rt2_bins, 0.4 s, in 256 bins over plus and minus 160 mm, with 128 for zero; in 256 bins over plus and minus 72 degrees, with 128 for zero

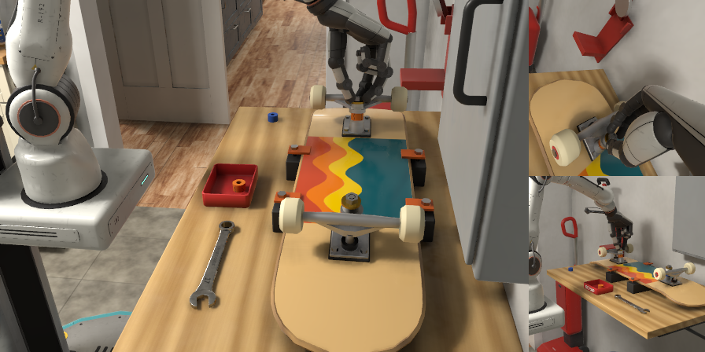R 642 191 141, 4 -19 -98, 88 46 -5, 9, tips 21 51 176, 34 80 178, 8 83 178, -14 59 86, -30 57 78. Base. Camera 647 -902 573, -16 85 -50, 99 16 -4

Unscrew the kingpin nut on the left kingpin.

0 129 127 128 129 135 163 255 128 132 127 128 126 127 128 126 127 128 128 125 127 128 127 128 128 128
